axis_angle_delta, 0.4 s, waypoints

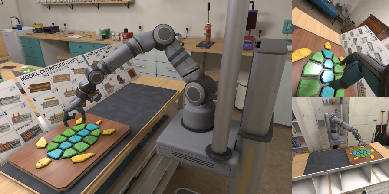R 487 292 122, 1 -1 -100, 65 76 0, 34, tips 13 7 104, 13 71 105, 5 37 62. Base. Camera -137 804 589, 44 -78 -44, -88 -47 -4

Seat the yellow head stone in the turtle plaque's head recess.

position: -0.6 -5.1 2.6; rotation: 0.03 0.05 1.00 10.6; gripper: 3.5; thumb: 0.0 -0.1 0.0; index: 0.0 0.0 0.0; middle: 0.0 0.0 -0.1
base: 0.0 0.0 0.0
